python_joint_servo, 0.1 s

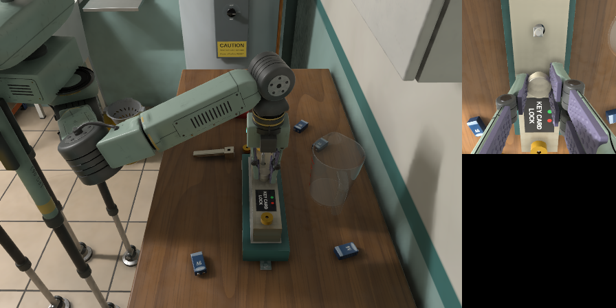R joints 62 109 -75 81 -73 107 -71, 739 -176 124, 0 0 -100, 100 8 0, 23. Torso joints 611. Base. Camera 730 -742 702, -9 73 -68, 99 10 -2
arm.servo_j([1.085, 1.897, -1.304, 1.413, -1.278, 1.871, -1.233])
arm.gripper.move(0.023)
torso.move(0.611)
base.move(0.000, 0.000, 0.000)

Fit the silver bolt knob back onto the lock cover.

arm.servo_j([1.084, 1.891, -1.308, 1.415, -1.283, 1.867, -1.241])
arm.gripper.move(0.012)
